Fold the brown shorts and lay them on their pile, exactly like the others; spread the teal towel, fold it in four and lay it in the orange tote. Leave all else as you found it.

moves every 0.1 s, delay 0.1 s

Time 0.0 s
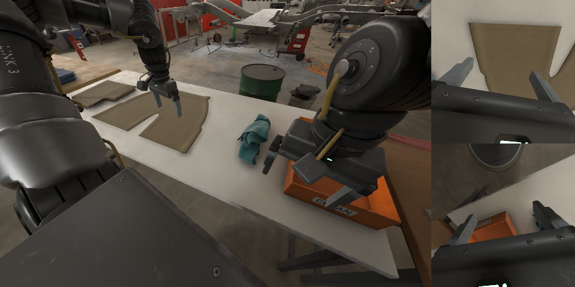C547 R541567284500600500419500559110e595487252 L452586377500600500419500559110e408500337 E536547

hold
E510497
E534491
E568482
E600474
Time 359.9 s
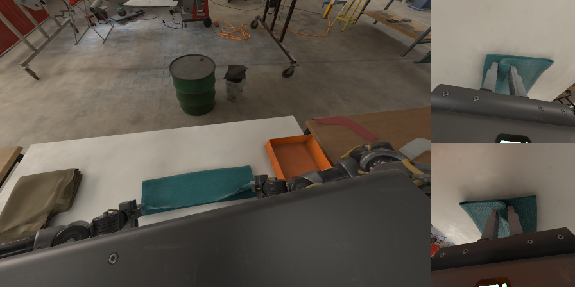C558 R550690304481592535509537408025e627603299 L414690276507592539481463591024e353593229 E488558

R500499500
R500499499
L500500499
R500500498
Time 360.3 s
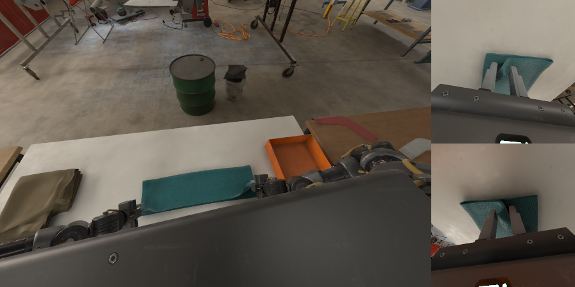C558 R550690304481592535509537408024e627603299 L414690276507592539481463591024e353593229 E488558

L501500498
hold
hold
hold
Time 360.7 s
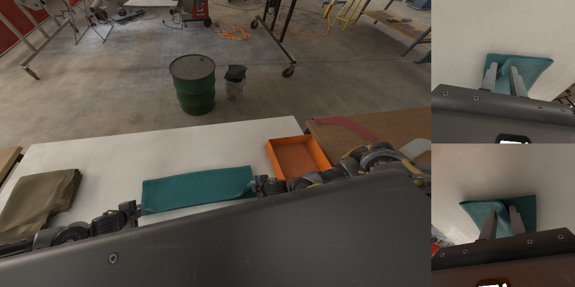C558 R550690304481592535509537408024e627603298 L414690275507592539480463591024e353593229 E488558

R497499503498500501511 L500500499498501499500
R497499507495500500523 L500500498495501499500
R499499509494499499500 L500500499493501499500
R501500507493499498523 L501501498493501499500
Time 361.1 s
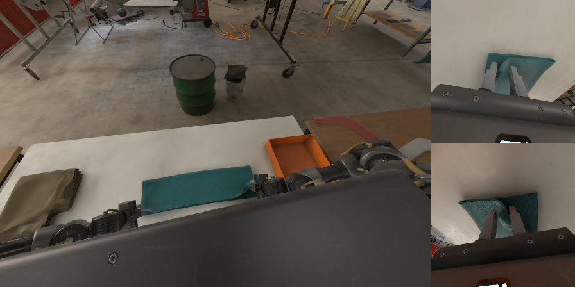C558 R548689305481593532509535407027e626601302 L414690275508593536481466592024e352592230 E488558

R501501503492499498500 L501500497493501499500
R501501500492499498500 L501500496492501499500
R501501498491499499500 L500500496492501499500
R501501498492499499500 L500500497492501499500
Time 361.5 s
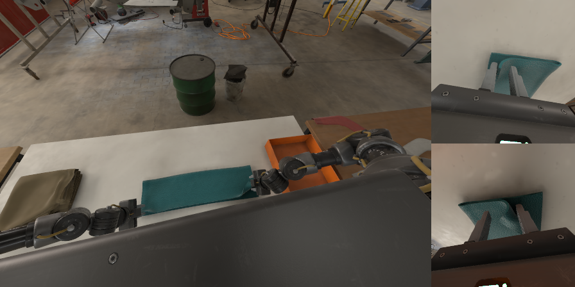C558 R549690306483596523511525404050e622598309 L414690274510596527482475595024e352591235 E488558

R501501500494499499500 L500500498494501499500
hold
L500500499
hold
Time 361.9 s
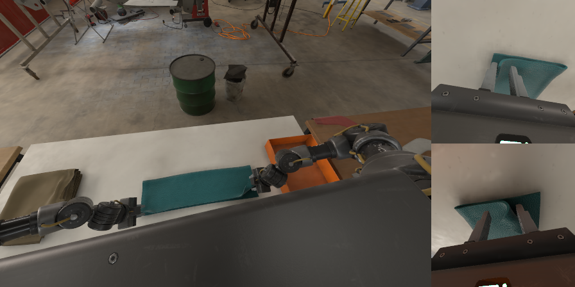C558 R549690306483597515513517402050e620596312 L414690273511597519483483597024e352590239 E488558

hold
hold
R500500500
hold
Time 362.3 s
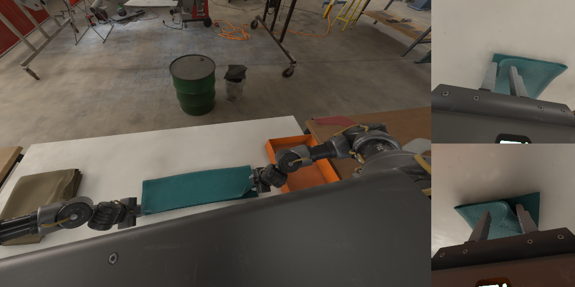C558 R549690306483597515513517402050e620596312 L414690273511597519483483597024e352590239 E488558

hold
hold
R501500494 L500500497
R502501488499500499500 L501501494499500500500
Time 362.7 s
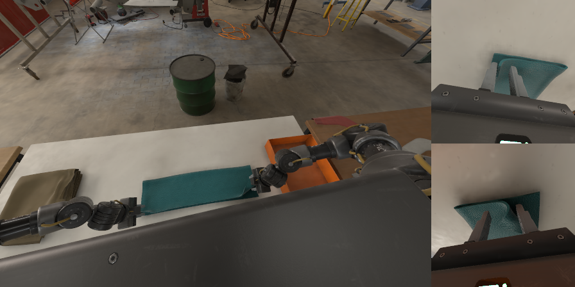C558 R549690306483597515513517402050e620596312 L414690273511597519483483597024e352590239 E488558

R503501480 L502501490498500500500
R503502475498500500500e502504495 L502501487498500500500
R504502472497500500500e504505492 L502502485498500500500
R504502471e504506490 L502502484497500500500
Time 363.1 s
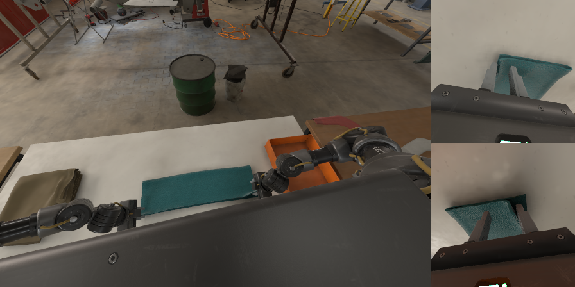C558 R550690299484598513513515402050e621598310 L415690269511598517483485597024e352590238 E488558

R505502469498500500500e506507487 L502502485
R505501470498499500500e505507487 L502501485498501499500
R504499478498499499500e504506491 L502498489498501499500
R502494488498500500500e501500498 L501493494498500500504
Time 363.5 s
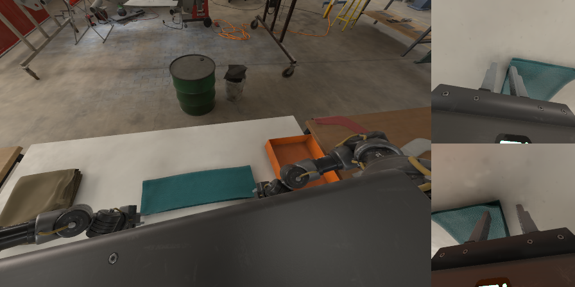C558 R552691287484598510513512402050e623600306 L416691263512598514483488598024e352590236 E488558

R500484498499500500500 L500484500
R499474502 L499476502499500500508
R498470504 L499471505500500500500
R499472504500500500503 L499473505500500500505
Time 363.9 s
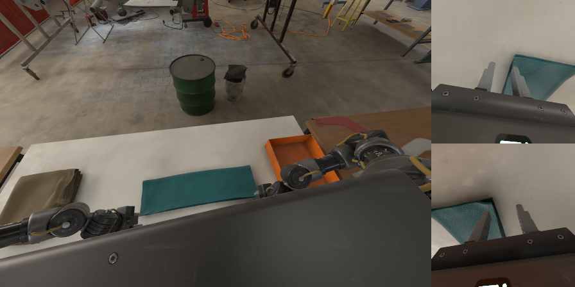C558 R552685284484598509514511402050e622599308 L416685262512598512483490598032e351587236 E488558

R498474506 L500475506501500500500
R498477508 L502478508501500500505
R495479511 L504479512
R494480513501500499503 L504479515500500500505
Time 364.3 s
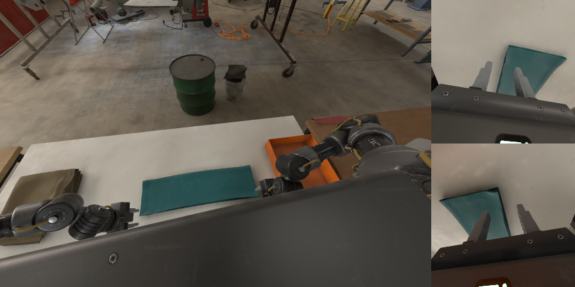C558 R551675287484598509514511402053e615592319 L416675264512598514483489598042e349583239 E488558

R492480514e460476536 L504480517
R490481515501500500500e456462538 L506481518501500500505
R488482517e449445540 L507482521
R488482519501500500503e445437537 L507482522501500501505
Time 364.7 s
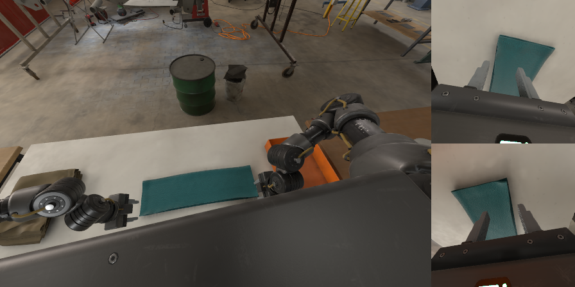C558 R549667291484598510514512402056e600582333 L417668270512598514483488598052e350580247 E488558

R488482522e458446523 L508483525
R487484522e478465511 L509484526500500500503e511487533
R489488517500501500500e496484503 L508487522500500500500
R491491513e502494500 L507490517
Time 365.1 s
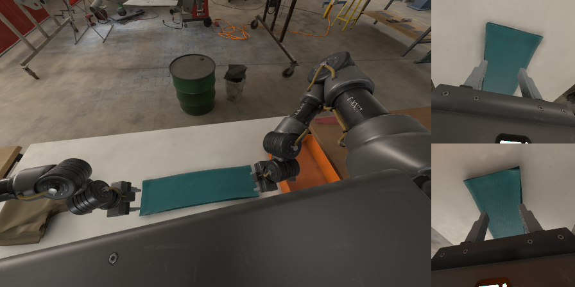C558 R544659300484598511513513402059e584561343 L421659280512598515483487598060e354576261 E488558

R496497506e503500499 L505496508
R498498503e502500499 L501498504501500500500
hold
hold
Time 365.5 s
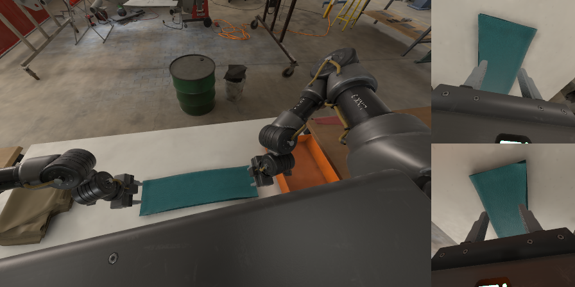C558 R541657304484598511513513402059e584560343 L422657285512598515483487598060e355574266 E488558

hold
R497502503500496500500 L505501499500503501500
R492503507500492499503e502504499 L510503499501507502500
R486505512500487498500e503508499 L516505499502513503500
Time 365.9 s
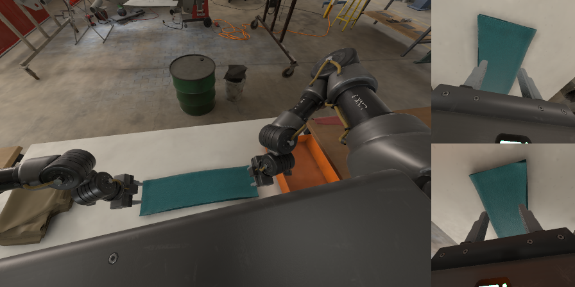C558 R541657304484598511514514402059e585560343 L423657285512598516484486598060e356574266 E488558

R481506514499483497500e499510499 L520506498502516504503e522507531
R479507515499481497500 L522507498502518505500e529502540
R478507514499481497500 L523507499502519505500e533499542
R478508513500481497500 L523508499502519505500e536500540
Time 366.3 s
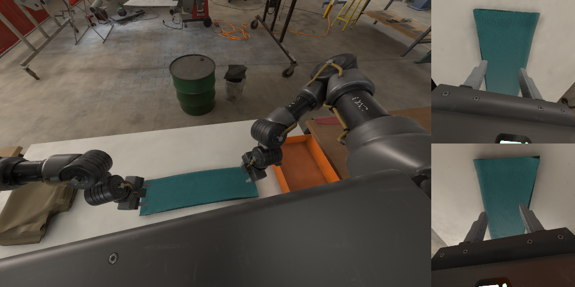C558 R535659308485599508532512406062e585563343 L429659285510598516502483599060e364577278 E488558

R478508512500481497500 L523508499502518505500e539500540
R477508511499481497500 L523508499502518505500e543499539
R476508510499482498503 L523508499502518505500e546498536
R476509508499482498500 L523509500502518505500e545502530
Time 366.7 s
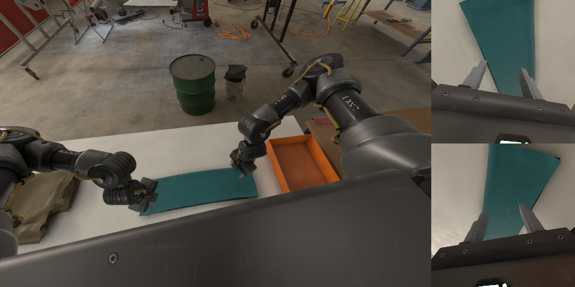C558 R525663314489599503559509420062e576563344 L440663284507598517531482593063e379577294 E488558

R476509507500481498500 L524509500502518505500
R476509505499481498500 L525509500501518505500e546505523
R475509504499481498500 L525510501501518505500e548500522
R473510503498481499500 L525510501501518505500e547501518
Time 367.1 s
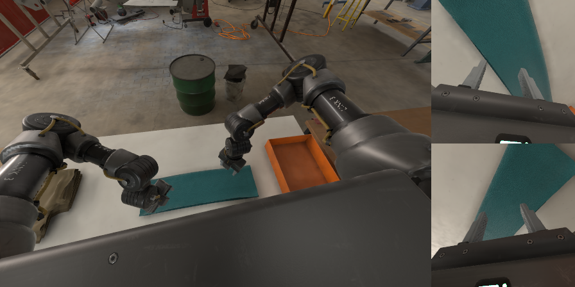C558 R516666317491600500576506435065e565564345 L448666284505598518552482583063e397578304 E488558

R474510503497482499500 L525510501501518505500
R473511502497482500500 L526511501501519506500
R472511501497482500500 L526512502501518506500
R471512500497481500500 L526512502500518505500
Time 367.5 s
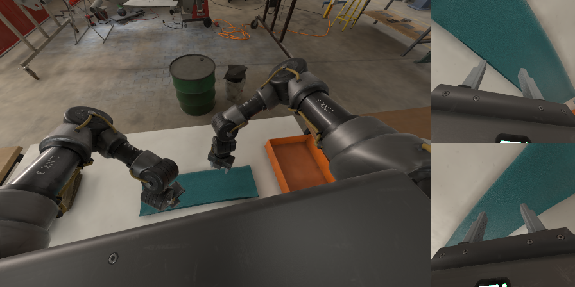C558 R506670318494600494590503457065e554567344 L458670285502598518573486567063e415580310 E488558

R470512501497481500500 L526512502500518505500e536504504
R469513500497481500500 L526512502501518505500e538503503
R469513499497481500500 L527512502501519505500e537505500
R469513498497481500500 L528513502501519505500e533507498
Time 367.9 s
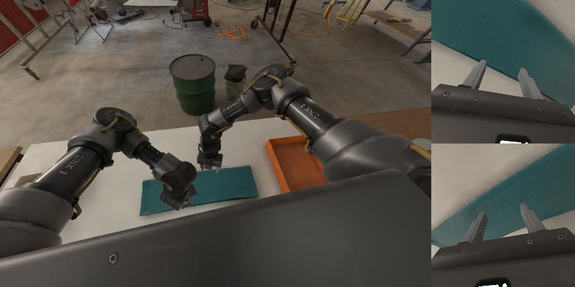C558 R492676318497599487599501486065e541570341 L470676286499598519590492543063e430583312 E488558

R470512497497482499500 L527513503501518505500
R474510497498486500500 L522511502501514504500
R480508497499489500500e480512488 L517508502500510503500
R490505499 L509504501500506501500
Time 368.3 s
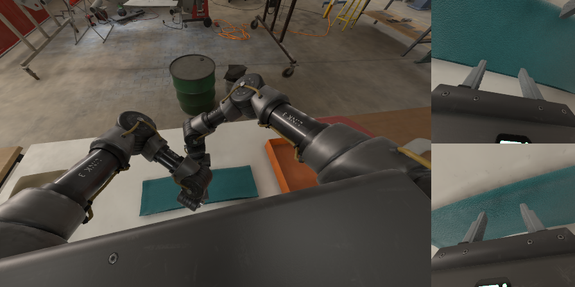C558 R480681317502599483599500510065e526573335 L480681287497598520598499520063e443586311 E488558

R497502499500498500500
hold
hold
hold
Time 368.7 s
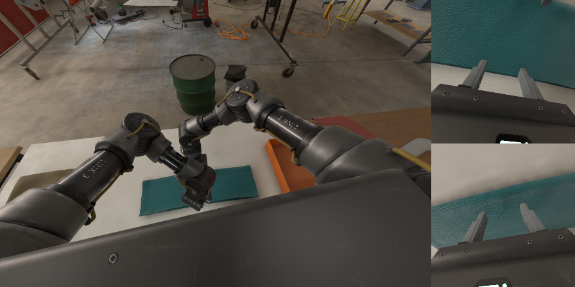C558 R478682317502598483599500515065e524575333 L482682287497598520599500515063e445586310 E488558

R500503500 L500503500
R500506500 L500506501
R500510500 L500510501
R500512501 L499512500
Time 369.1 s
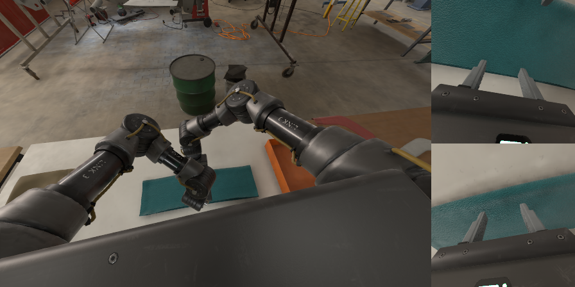C558 R478683317502598483599500515065e524576333 L483683287497598520599500515063e444587310 E488558

R500514500 L499514500
R500514501e500515494 L500514500e493515493
R500514500e501517494 L500514501e491518491
R500514500e501516494 L500513500e491517491
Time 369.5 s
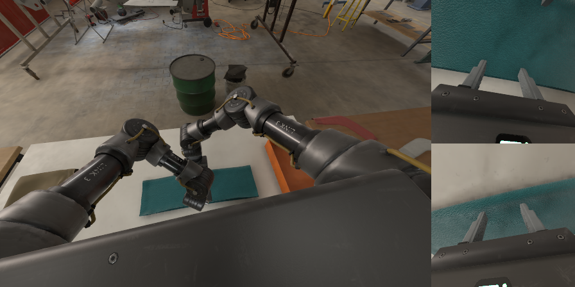C558 R478689317503598483599500515065e523580331 L482689288497598520599500515063e442592308 E488558

R500512500 L500512500500500500500e494512494
R500508501 L500508500e497507496
R500505500 L500505500
hold
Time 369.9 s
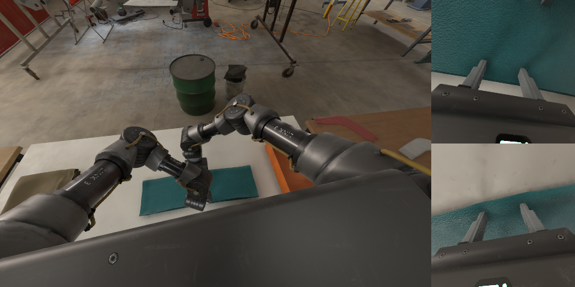C558 R478693317502598483599500515065e523585329 L482693288497598520599500515063e440596306 E488558

hold
R500503500500500500492 L500503500500500500493
hold
R500502500500500500492
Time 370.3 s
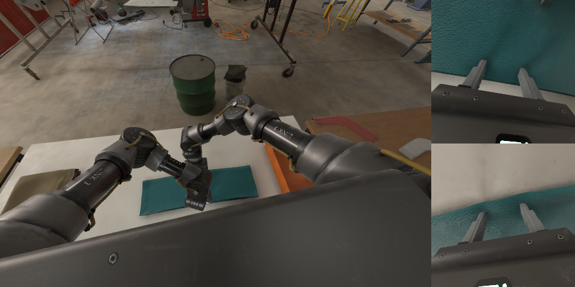C558 R478693317502599483599500515065e523585329 L482693288497598521599500515063e440597306 E488558

hold
R501503501499500500491 L499503500500500500492
hold
hold
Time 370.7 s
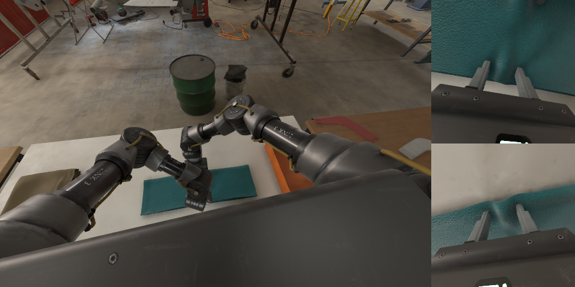C558 R477693317502599483599500515050e523585329 L482693288497598521599500515050e440597306 E488558

hold
R501503500500500500492 L500503501499500500492
hold
hold
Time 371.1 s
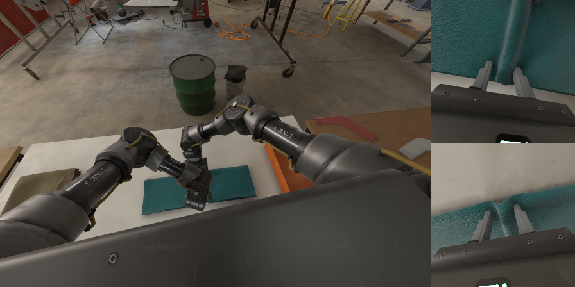C558 R477693318502598482599500515042e523585330 L482693288497598521599500515042e440597306 E488558

hold
R500503500500500500492 L499503501500500500492
hold
hold
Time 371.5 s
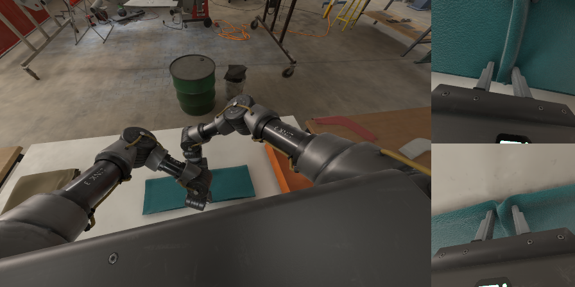C558 R477693318502598483599500515033e523585330 L482693288497598520599500515033e439596306 E488558

hold
R501503500500500500491 L499503500500500500490
hold
hold
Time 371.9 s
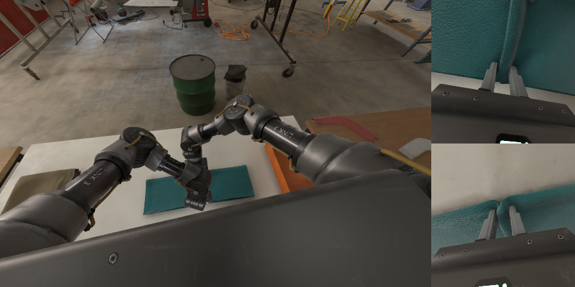C558 R478693317502599483599501515025e523585330 L482693288497598521599499515024e439596306 E488558

hold
R500503501500500499492 L499503500500500501492
hold
R500503501500500500492 L499503500500500500492
hold
